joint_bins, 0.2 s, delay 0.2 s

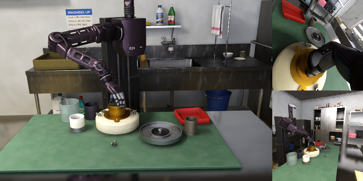R joints 62 86 -97 130 33 -36 51, 368 -267 133, 0 0 -100, 94 33 0, 77, tips 13 -4 105, 18 86 105, 3 86 105, -11 83 102, -24 82 89. Torso joints 750. Base. Camera 1441 -785 601, -82 48 -32, 51 86 -2

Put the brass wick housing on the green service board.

135 134 134 136 145 121 116 196 128 128 128 128 128 128 128 128 128 128 128 128 128 128 128 128 128 128 128
